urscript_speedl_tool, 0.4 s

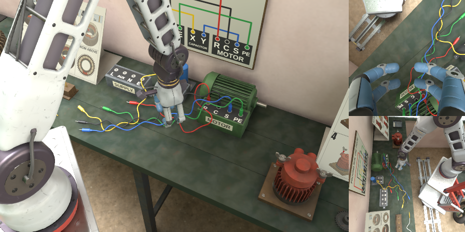R -38 797 677, -4 100 4, -36 -5 93, 27, tips 18 -22 130, 18 22 130, -18 22 131, -18 -21 131. Base. Camera 965, -2 76 65, 100 2 0

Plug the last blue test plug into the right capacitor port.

speedl(in_tool([0.006, 0.005, 0.000, 0.06, -0.02, -0.07]), a=5)
rq_move(200)
set_thumb([0.000, 0.000, 0.000])
set_index([0.000, 0.000, 0.000])
set_middle([0.000, 0.000, 0.000])
set_ring([0.000, 0.000, 0.000])
set_base([0.000, 0.000, 0.000])
